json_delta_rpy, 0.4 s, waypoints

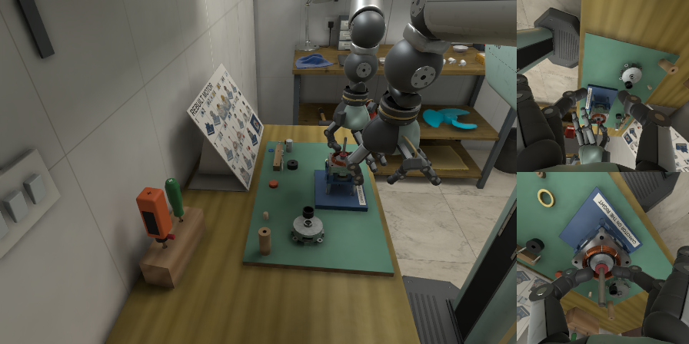R 431 1 984, 5 7 -100, -81 58 0, 25, tips 0 -22 129, 23 102 130, 0 20 131, -23 101 130. L 383 234 1079, 4 -17 -99, 98 21 0, 45, tips 0 32 145, 23 -102 129, 0 -30 146, -23 -102 129. Base. Camera 489 771 1459, 19 -79 -58, -98 -20 -4

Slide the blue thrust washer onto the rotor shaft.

{"right": {"position": {"x": 0.3, "y": 0.1, "z": 78.3}, "thumb": {"thumb_x": 0.0, "thumb_y": 0.1, "thumb_z": 0.1}, "index": {"index_x": 0.0, "index_y": 1.0, "index_z": -1.0}, "middle": {"middle_x": 0.0, "middle_y": 0.1, "middle_z": -0.1}, "ring": {"ring_x": 0.0, "ring_y": 1.2, "ring_z": -1.4}}, "left": {"position": {"x": 0.1, "y": 0.0, "z": 0.0}, "thumb": {"thumb_x": 0.0, "thumb_y": 0.9, "thumb_z": -0.1}, "index": {"index_x": 0.0, "index_y": 0.1, "index_z": 0.1}, "middle": {"middle_x": 0.0, "middle_y": -0.1, "middle_z": -0.1}, "ring": {"ring_x": 0.0, "ring_y": 0.1, "ring_z": 0.1}}, "base": {"forward": -0.1, "left": 0.0, "turn_left": 0.0}}
